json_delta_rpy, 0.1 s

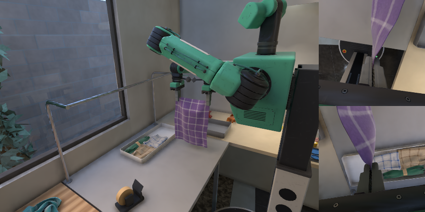R 539 -67 361, 0 0 -100, -1 100 0, 2. L 326 -70 363, -1 0 -100, 0 -100 0, 2. Base. Camera -39 913 730, 56 -75 -34, -81 -58 -5

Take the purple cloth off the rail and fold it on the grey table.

{"right": {"grip": 0.01}, "left": {"grip": 0.00}}
